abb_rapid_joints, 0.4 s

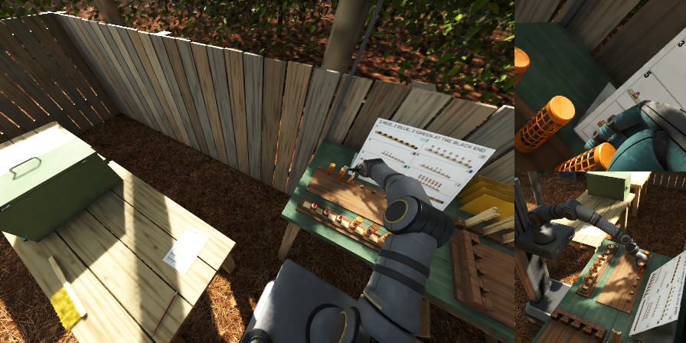R joints 5 60 17 63 -39 22 31, 692 57 62, 3 0 -100, 100 0 3, 17, tips 13 23 104, 21 52 105, 5 53 105. Torso joints 578. Base. Camera 6 198 725, 54 33 -77, 52 -86 0
MoveAbsJ [4.6,60.4,16.7,63.2,-39.5,21.9,31.3], vmax, fine, tool0;
g_MoveTo 16.8;
Set_thumb [13.0,23.2,104.1];
Set_index [20.6,52.3,105.0];
Set_middle [5.0,53.0,105.0];
Set_torso [577.9];
Set_base [0.0,0.0,0.0];

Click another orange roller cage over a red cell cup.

MoveAbsJ [5.3,44.4,15.1,81.9,-38.9,18.9,35.2], vmax, fine, tool0;
g_MoveTo 2.2;
Set_thumb [14.9,42.0,98.4];
Set_index [18.2,42.1,101.9];
Set_middle [5.1,42.8,100.9];
Set_base [-0.1,0.0,0.0];
